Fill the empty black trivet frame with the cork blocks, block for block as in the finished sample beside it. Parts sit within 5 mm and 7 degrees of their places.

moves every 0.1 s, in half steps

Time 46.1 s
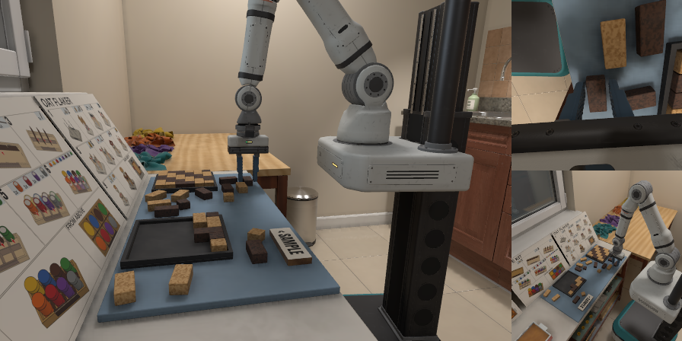C513 R495563483500600500401500483031e519415485

R500500500500500500469
hold
hold
hold
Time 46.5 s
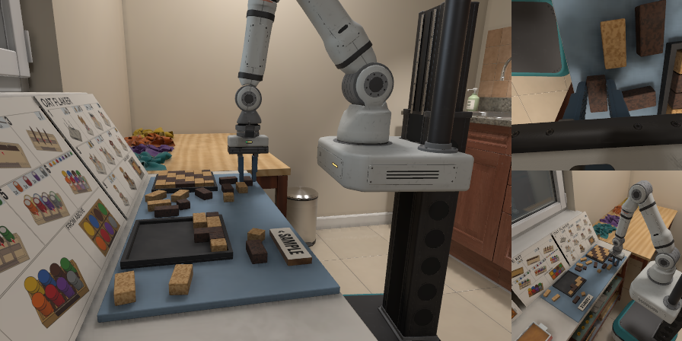C513 R495564483500600500401500483025e519415485

hold
hold
R501494502
R501474502
R501452497500502500500
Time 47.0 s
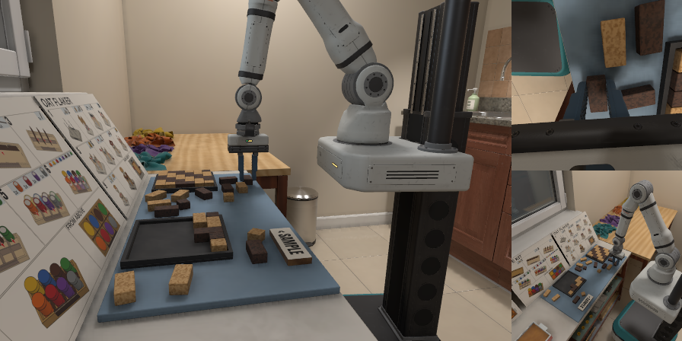C513 R495562483500600500401500483024e521413485

R497448483500512500500
R492460467500524500500
R482476446500534500500
R478484427500536500500
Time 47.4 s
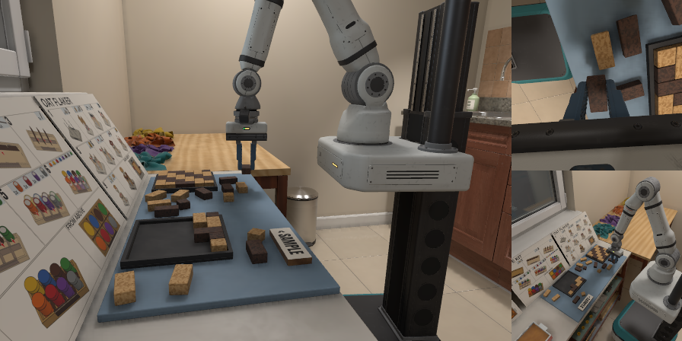C513 R494553477499600500400499498024e529408483

R477492418500538500500
R475496415500538500500
R475500415500538500500
R475500415497538499500
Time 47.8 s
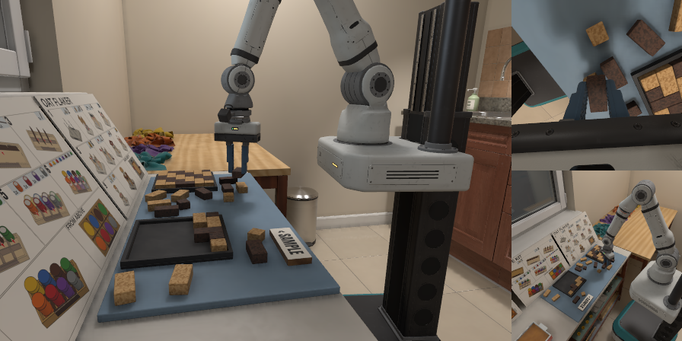C513 R489552460500600501403499524024e528410473

R475500415498538501500
R475500415498538501500
R474500413500538500500
R475500415499540498500
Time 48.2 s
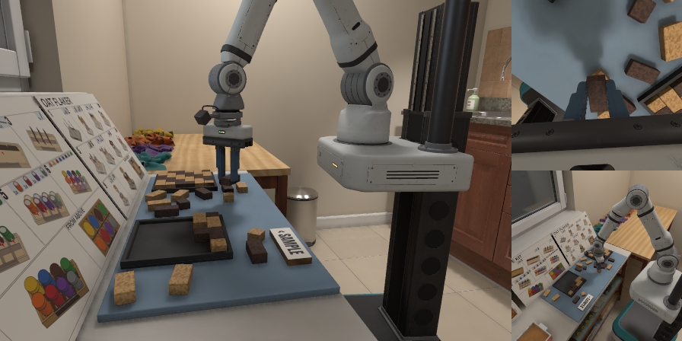C513 R483552442499600501413499550024e527414464

R475500415498538501500
R475500415498538501500
R475498415498538501500
R475500415500538500500
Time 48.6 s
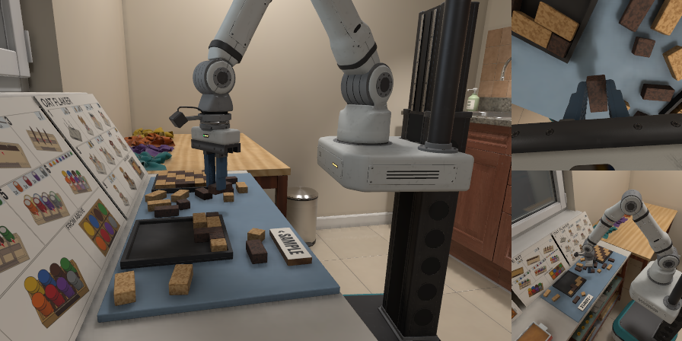C513 R478552425499600500430499571024e525418455

R475500415500538500500
R475500415498538501500
R476500417498538501500
R477502418498538501500
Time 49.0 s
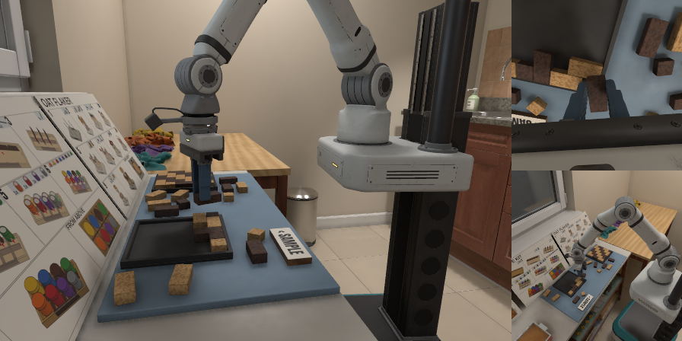C513 R473552408499600501452499588024e523425446

R479506424498538501500
R482512438500536500500
R487520459499530498500
R493522476498520501500
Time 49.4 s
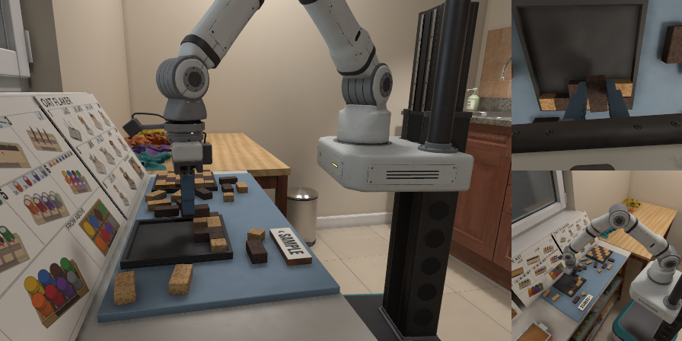C513 R469555395500600501475499597024e520432439

R497516490498510501500
hold
hold
hold
R500504500500502500500
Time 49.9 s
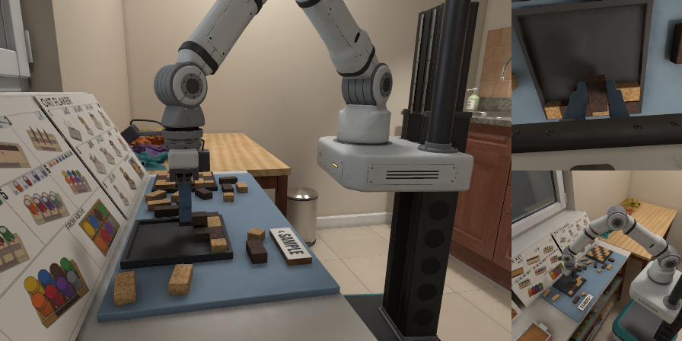C513 R469557393499600500479500598024e520434438

R498510501
R498520501
R501526502
R503522501
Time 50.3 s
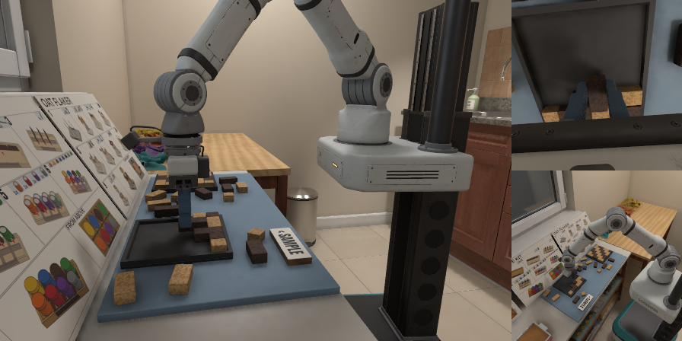C513 R469560394499600500480500598024e518436437

R502514499
R500506500
hold
hold
R500500500500500500510
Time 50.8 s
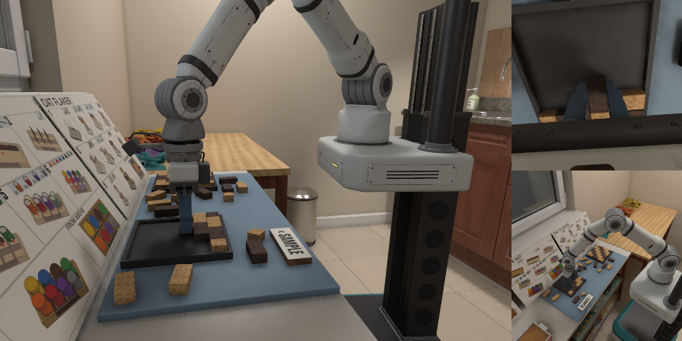C513 R469562394499600500480500598024e518437437

R500500500500500500507
hold
hold
R500496500
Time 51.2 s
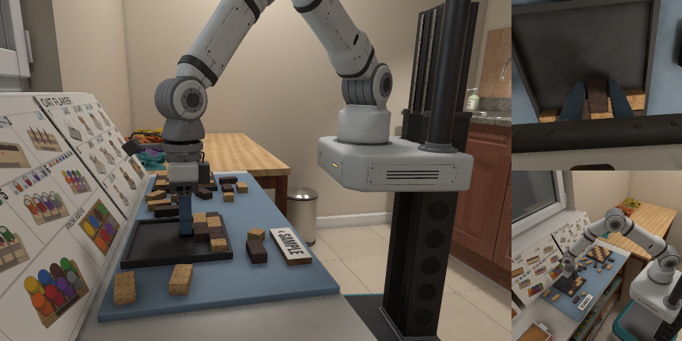C513 R469562394499600500480500598031e518437437

R500478500
R502460503
R506456518
R511468538500502500500
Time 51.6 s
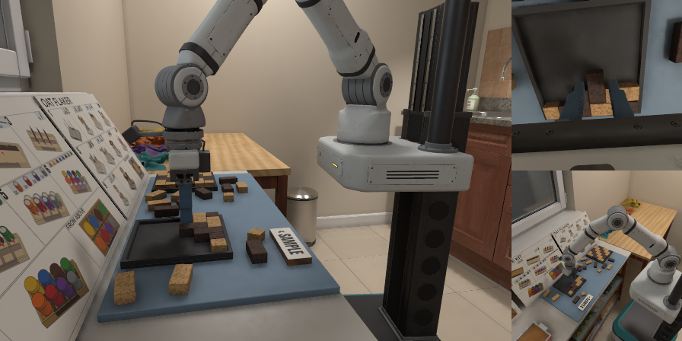C513 R469556395499600500480500598031e520433439

R517478564
R524486583
R528492595
R529498599500502500500
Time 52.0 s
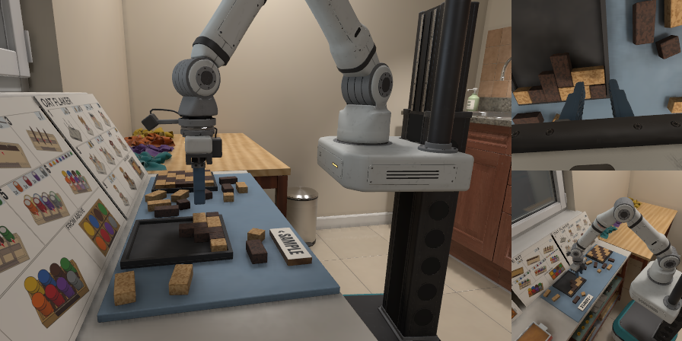C513 R474553410499600500481500598031e523424448

R530500601
R530500601502502499500
R529500599
R527502596
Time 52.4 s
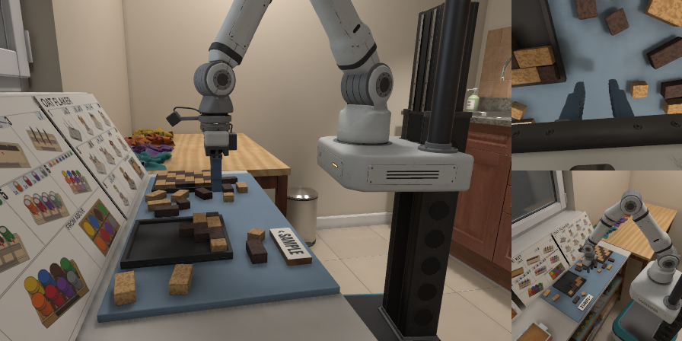C513 R479553431499600500482500598031e525417458

R523510586500502500500
R521518571
R515526549
R508530530
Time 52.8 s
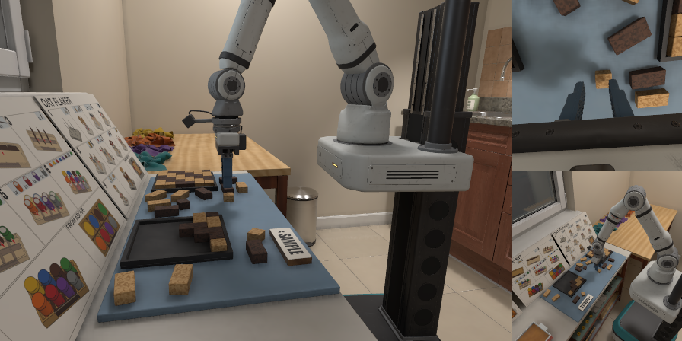C513 R484556445499600499483501599031e524415465

R504522514
hold
hold
hold
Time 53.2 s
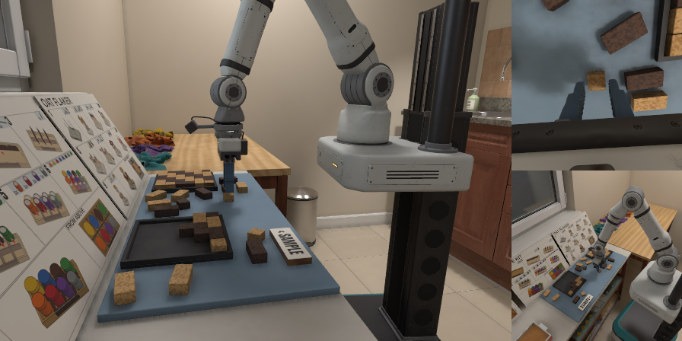C513 R484559447499600500483500599031e522417465

R499510498500502500500
R499522498500504500500
R500524500
R500516500500502500500
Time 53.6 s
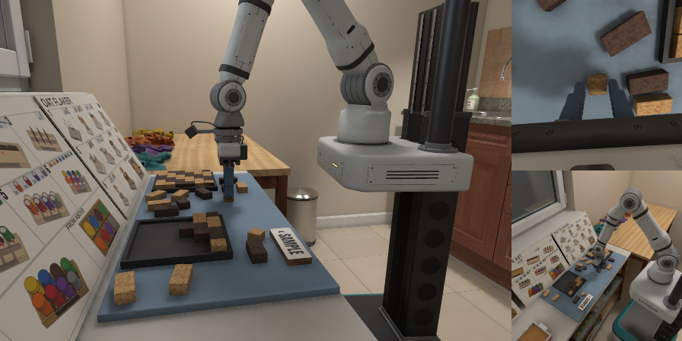C513 R484563447500600500485500599031e519419463

R500506500
hold
hold
R500500500500500500469
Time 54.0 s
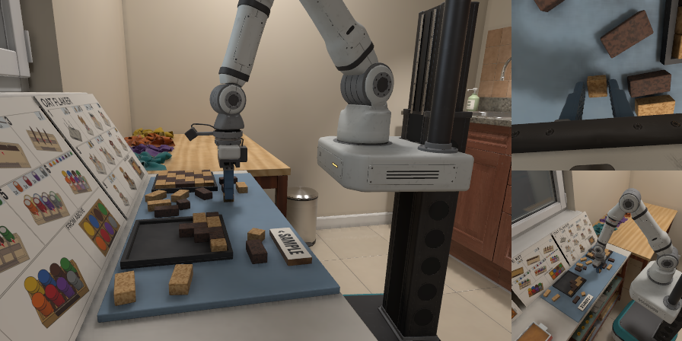C513 R484564447499600500485500599031e519420463

hold
hold
hold
R500484500
